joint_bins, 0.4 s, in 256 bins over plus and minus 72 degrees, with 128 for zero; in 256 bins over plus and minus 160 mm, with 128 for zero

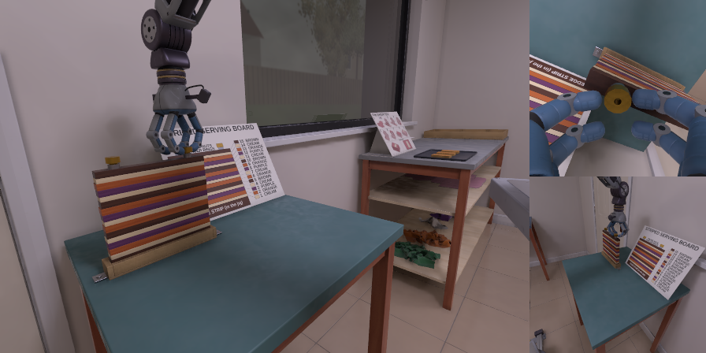R joints 8 47 79 0 54 -107, 844 -88 1055, 0 0 -100, -16 99 0, 28, tips 18 -22 130, 18 22 130, -18 22 130, -18 -22 131. Torso joints 558. Base. Camera 385 331 1132, 48 -85 -23, -87 -49 -4

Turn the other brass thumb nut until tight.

126 126 132 128 127 58 57 128 128 128 128 128 128 128 128 128 128 128 128 128 128 128 128
